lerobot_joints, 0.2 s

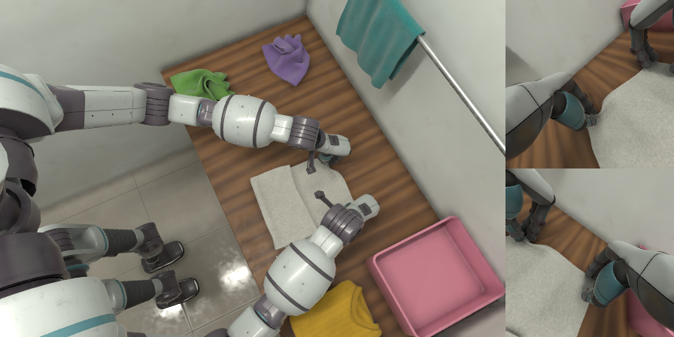R joints 33 21 -23 94 13 -69 22, 732 -184 29, 0 0 -100, 100 4 0, 30, tips 22 32 153, 31 82 155, 5 84 155. L joints 48 18 -47 85 16 -65 32, 757 10 23, 0 0 -100, -98 22 0, 0, tips 22 -45 154, 31 -65 156, 4 -63 154. Torso joints 535. Base. Camera 346 -262 1148, 14 30 -94, 90 -43 0
{"right_j1.pos": 33.3, "right_j2.pos": 20.8, "right_j3.pos": -22.8, "right_j4.pos": 94.0, "right_j5.pos": 13.2, "right_j6.pos": -68.7, "right_j7.pos": 22.3, "right_grip.pos": 25, "right_thumb_x.pos": 21.6, "right_thumb_y.pos": 32.3, "right_thumb_z.pos": 153.1, "right_index_x.pos": 30.6, "right_index_y.pos": 81.6, "right_index_z.pos": 155.3, "right_middle_x.pos": 4.9, "right_middle_y.pos": 84.3, "right_middle_z.pos": 154.6, "left_j1.pos": 47.7, "left_j2.pos": 18.0, "left_j3.pos": -46.8, "left_j4.pos": 84.7, "left_j5.pos": 16.5, "left_j6.pos": -64.8, "left_j7.pos": 32.4, "left_grip.pos": 0, "left_thumb_x.pos": 21.9, "left_thumb_y.pos": -45.2, "left_thumb_z.pos": 154.3, "left_index_x.pos": 30.9, "left_index_y.pos": -65.5, "left_index_z.pos": 155.8, "left_middle_x.pos": 4.2, "left_middle_y.pos": -62.6, "left_middle_z.pos": 154.4, "t1.pos": 534.9, "forward.pos": 0.0, "left.pos": 0.0, "turn_left.pos": 0.0}

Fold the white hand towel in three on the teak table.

{"right_j1.pos": 33.2, "right_j2.pos": 20.9, "right_j3.pos": -22.6, "right_j4.pos": 94.3, "right_j5.pos": 13.2, "right_j6.pos": -68.3, "right_j7.pos": 22.4, "right_grip.pos": 34, "right_thumb_x.pos": 21.6, "right_thumb_y.pos": 27.3, "right_thumb_z.pos": 153.1, "right_index_x.pos": 30.3, "right_index_y.pos": 87.5, "right_index_z.pos": 155.0, "right_middle_x.pos": 5.9, "right_middle_y.pos": 87.3, "right_middle_z.pos": 154.6, "left_j1.pos": 47.5, "left_j2.pos": 17.9, "left_j3.pos": -46.9, "left_j4.pos": 84.3, "left_j5.pos": 16.3, "left_j6.pos": -64.4, "left_j7.pos": 32.4, "left_grip.pos": 0, "left_thumb_x.pos": 25.1, "left_thumb_y.pos": -80.8, "left_thumb_z.pos": 139.2, "left_index_x.pos": 28.0, "left_index_y.pos": -39.3, "left_index_z.pos": 144.0, "left_middle_x.pos": 6.3, "left_middle_y.pos": -52.2, "left_middle_z.pos": 148.7, "t1.pos": 534.6, "forward.pos": 0.0, "left.pos": 0.1, "turn_left.pos": 0.0}
